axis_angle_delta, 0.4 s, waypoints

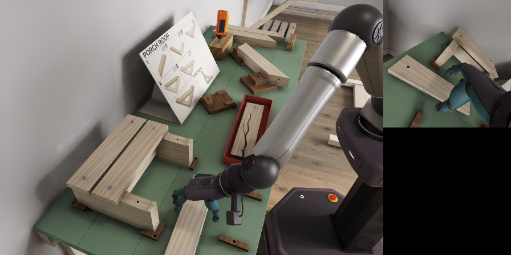R 612 283 63, 7 -2 -100, 97 -25 7, 85, tips 15 -3 124, 24 97 126, 6 97 125, -10 40 66, -22 39 60. Base. Camera 608 679 721, 3 -74 -67, -100 -5 0

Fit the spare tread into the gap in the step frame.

position: 1.4 -0.4 -2.5; rotation: -0.52 0.74 -0.42 0.1; gripper: 8.6; thumb: 0.0 0.0 0.0; index: 0.0 0.0 0.0; middle: 0.0 0.0 0.0; ring: 0.0 0.0 0.0; little: 0.0 0.0 0.0
base: 0.0 0.0 0.0
